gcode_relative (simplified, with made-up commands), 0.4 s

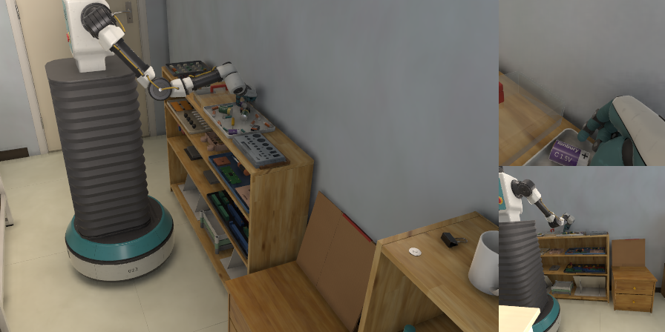R 603 -237 907, 3 47 -88, 93 32 20, 19, tips 15 23 125, 15 71 126, 6 43 75, -10 40 66, -22 39 60. Base. Camera -223 -2069 1723, 37 78 -50, 91 -42 3

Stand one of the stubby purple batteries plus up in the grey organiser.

G91 G1 X-0.1 Y0.6 Z-9.0 A0.0 B0.0 C0.0 S19.7
